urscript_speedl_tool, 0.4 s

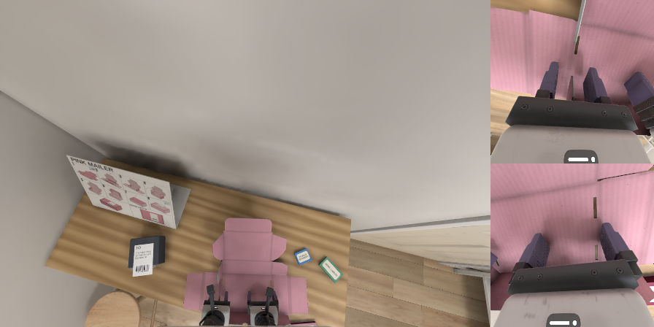R 67 955 -202, 0 88 47, 100 0 1, 88. L -102 939 -200, 2 91 42, 100 0 -4, 44. Base. Head 0 69. Camera 977, 0 93 36, 100 0 0

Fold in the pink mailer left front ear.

speedl(in_tool([0.004, 0.000, -0.006, 0.00, 0.00, 0.00]), a=5) # right
rq_move(17) # right
speedl(in_tool([0.037, -0.001, 0.034, 0.00, 0.00, 0.00]), a=5) # left
rq_move(135) # left
set_base([0.000, 0.000, 0.000])
set_head([0.00, 0.00])
